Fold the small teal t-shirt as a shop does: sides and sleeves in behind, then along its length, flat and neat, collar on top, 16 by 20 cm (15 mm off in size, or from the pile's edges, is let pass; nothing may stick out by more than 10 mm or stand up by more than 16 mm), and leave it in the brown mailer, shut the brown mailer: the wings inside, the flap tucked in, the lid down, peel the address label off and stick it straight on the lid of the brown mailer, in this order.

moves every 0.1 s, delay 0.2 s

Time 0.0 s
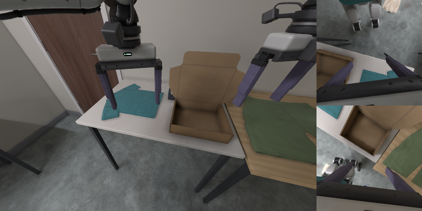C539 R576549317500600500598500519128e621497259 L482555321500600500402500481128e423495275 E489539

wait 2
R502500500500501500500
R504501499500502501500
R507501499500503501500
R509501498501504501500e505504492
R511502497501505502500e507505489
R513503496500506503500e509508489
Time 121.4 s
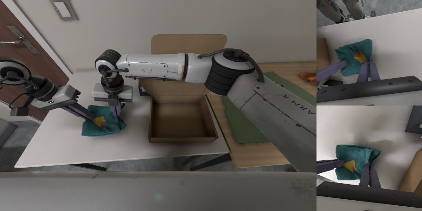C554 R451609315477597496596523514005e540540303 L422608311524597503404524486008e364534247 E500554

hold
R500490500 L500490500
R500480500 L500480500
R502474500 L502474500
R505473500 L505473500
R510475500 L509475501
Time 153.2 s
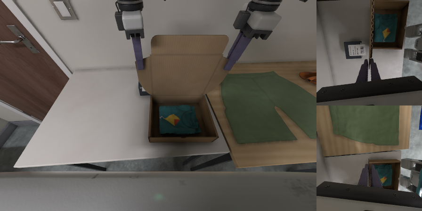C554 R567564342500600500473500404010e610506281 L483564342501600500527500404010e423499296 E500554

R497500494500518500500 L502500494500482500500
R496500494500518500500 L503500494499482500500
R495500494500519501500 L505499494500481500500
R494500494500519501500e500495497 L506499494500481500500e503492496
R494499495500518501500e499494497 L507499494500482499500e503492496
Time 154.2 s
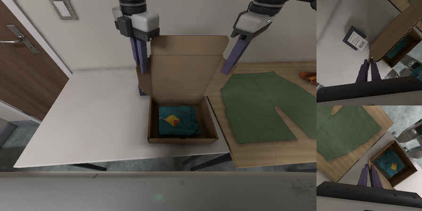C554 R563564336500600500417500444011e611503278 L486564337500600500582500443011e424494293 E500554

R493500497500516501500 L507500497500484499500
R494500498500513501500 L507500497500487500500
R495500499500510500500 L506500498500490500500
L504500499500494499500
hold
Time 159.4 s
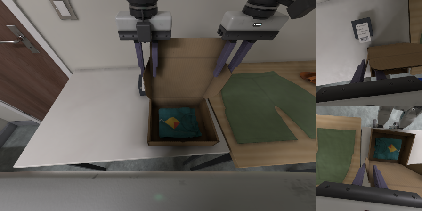C554 R557563329500600500400500495029e610499276 L491563329500600500600500495029e428488289 E500554

L500500500
hold
hold
hold
R500500501 L500500502 B499500500
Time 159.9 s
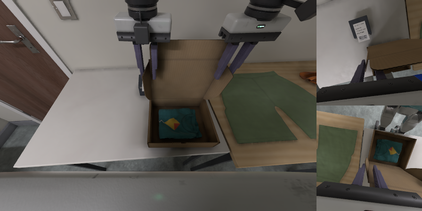C554 R557564328500600500400500493029e611499276 L491563328500600501600500494029e427487289 E500554

R500500503 L500500503 B498500500
R500500505 L500500504 B496500500
R500500506 L500500506 B494500500
R500500507 L500500508 B492500500
R500500509 L501500509 B490500500
R500500511 L501500510 B489500500
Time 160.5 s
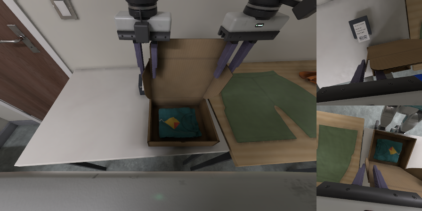C554 R557564331500600500400500493029e609499277 L491563331500600500600500494029e429488290 E500554

R500499512 L500500512 B488500499
R499499513 L500500513 B487500499
R500500514 L500500514 B486500500
R500500515 L500500515 B485500500
R500500515 L500500516 B485500500
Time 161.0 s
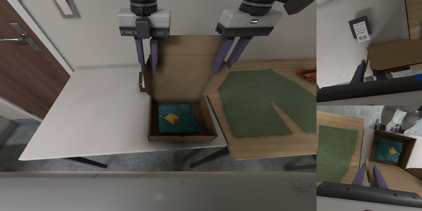C554 R557563337500600500400500493029e606499280 L491563337500600500600500494029e431491292 E500554

R500500515 L500500516 B484500500
R500500516 L500500516 B484500500
R500500516 L501500516 B484500500
R500500516 L501501516 B484500499
R500501516 L500501516 B484500499
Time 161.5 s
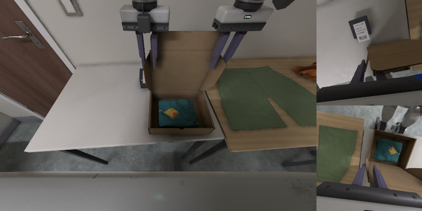C554 R557563347500600500400500493029e601501286 L491563347500600500600500494029e436495295 E500554

R500500516 L500500515 B484500500
R500500515 L500500515 B485500500
R500500514 L500500514 B486500500
R500500513 L500500513 B488500500
R500500511 L500500511 B489500500
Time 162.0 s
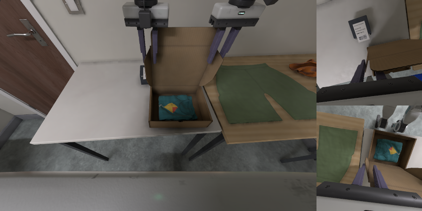C554 R557563354500600500400500493029e595502290 L491563354500600500600500494029e442499297 E500554

R500500510 L500500510 B490500500
R500500509 L501500509 B491500500
R500500507 L501500507 B493500500
R500501505 L500500505 B495500499
R500501504 L500500504 B496500499
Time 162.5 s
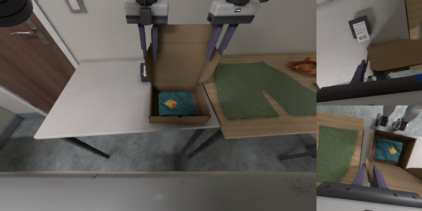C554 R557563360500600500400500493029e590503293 L491563360500600500600500494029e447503299 E500554

hold
hold
hold
R499500500500501500495 L501501500500498500495
R498500499500502500500 L501501499499496500500
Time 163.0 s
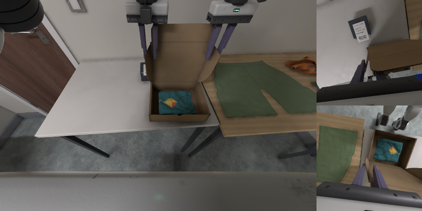C554 R557564361500600500400500493029e590504294 L491563361500600501600500494029e448503299 E500554

R497499498500503501500 L502500499499496500500
R497499498500505501495 L502500499500495500495
R497500499500506500500 L502500499500495500500
R497500499500505500495 L501500499500495499495
R497500499500505500500 L501500499500495499500
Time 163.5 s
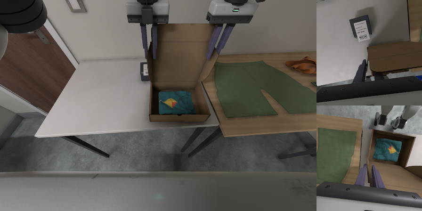C554 R556564360500600500400500500020e590503293 L492564360499600500600501501022e449504299 E500554

R497500499500505500495 L501500499500495500495
R497500500500505500500 L502500499500495500500
R498500500500504500497 L502500499500496500497
R498500500500503500500 L501500500500497500500
R498500500500502500497 L501500500500498500497
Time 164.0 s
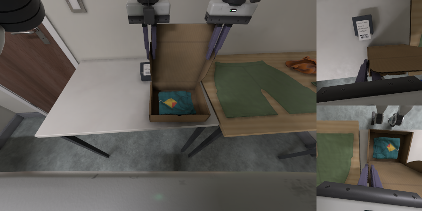C554 R555564360500600500400500509005e589503293 L492564360500600500599500510009e449503299 E500554

L501500500
L502500499500499500497
R499500500500500500500
hold
R498500499500500500505 L501500500500501500505
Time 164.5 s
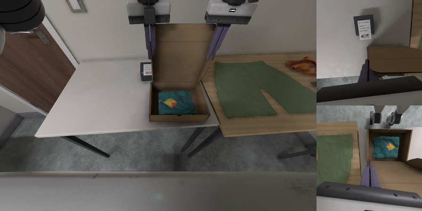C554 R555564360500600500401500511002e589503293 L492564360500600500599500514002e449503299 E500554

hold
hold
R499500500
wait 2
R499500498501500500500 L502501498502500500500
R499501497503500500500 L502501496503500500500
R499502495505499500500 L501502495505501500500
R499503493506499500500 L501503493507501500500
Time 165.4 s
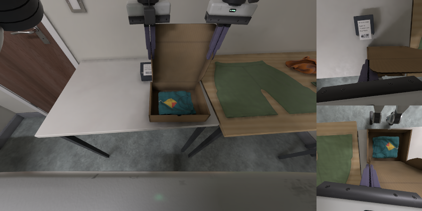C554 R555564360500600501401499512002e591503292 L493564359500600501599500514003e447501299 E500554

R499504491508500500500 L501504492508500500500
R499505490509500500500 L501505491509500500500
R499506490509499500500 L501506490510500500500
R499507489510499500500 L501507489510500500500
R499508489510500500500 L501508489510500500500
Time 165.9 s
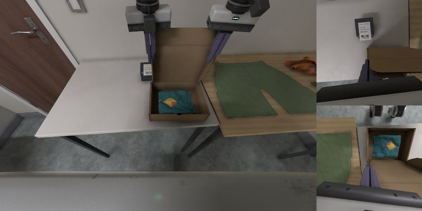C554 R555566355500598517401497512002e603501285 L493566355500598517599498513003e436493294 E500554

R499509490510500500500 L501509490510501500500
R499510491510500500500 L501510491510501500500
R499510490509500500500 L501510491510500500500
R499511491509499499500 L501511491509500500500
R499512491509499499500e510501489 L501512491509500500500e506487489
